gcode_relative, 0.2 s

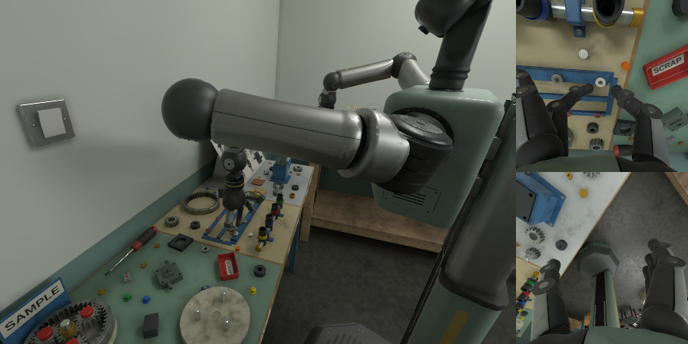R 471 -365 175, 0 -1 -100, -48 -88 1, 126, tips 0 -75 145, 23 74 147, 0 74 147, -23 74 147. L 480 216 58, -1 1 -100, -35 94 1, 26, tips 0 23 145, 23 -101 131, 0 -21 147, -23 -101 131. Base. Camera 26 685 553, 56 -72 -42, -78 -63 3

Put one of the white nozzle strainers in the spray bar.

T2 G91 G1 X1.7 Y-2.1 Z-7.8 A0.0 B0.0 C0.0 S25.8
